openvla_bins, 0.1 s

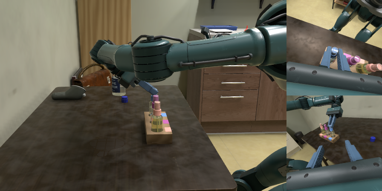R 204 -139 1165, -64 45 -62, -75 -18 64, 58. L 31 -16 961, 76 56 33, 19 30 -94, 17. Base. Camera 1111, 0 -96 -29

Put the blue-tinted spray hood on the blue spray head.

128 128 128 128 128 128 135 128 129 128 128 128 128 26 128 128 128
